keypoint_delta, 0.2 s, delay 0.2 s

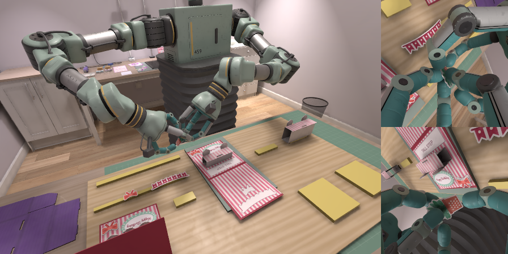R -50 338 474, 65 70 30, -68 35 65, 48, tips 0 -32 132, 27 16 133, -28 16 132. L -39 327 477, -64 71 -29, -65 -70 -30, 3, tips 0 10 146, 8 -5 146, -7 -5 146. Base. Camera 459, -3 53 85, 100 6 0

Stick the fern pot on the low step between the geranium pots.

R475474489504499496497502502t500500500i500500500m500500500 L500500500497497499503504501t500499500i500501500m500500500 B500500500
